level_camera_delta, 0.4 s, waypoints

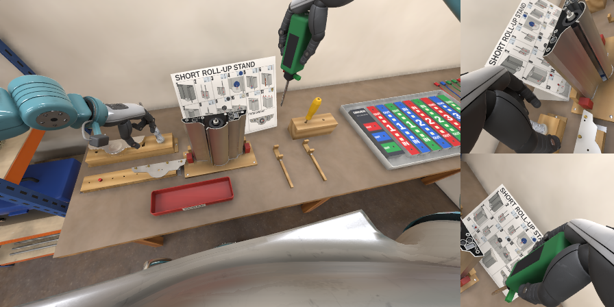R 145 195 398, -1 100 0, -53 -1 85, 36, tips 14 20 124, 24 70 125, 7 71 125. L -249 386 313, 0 100 1, -46 1 -89, 33, tips 15 -12 124, 15 -76 125, 6 -44 74. Base. Camera 622, 0 84 55, 100 0 0

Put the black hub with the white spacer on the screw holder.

R500499500500500500485t503531491i498485496m499484495 L569448520500545500496t500497500i500499500m500500501 B500500500
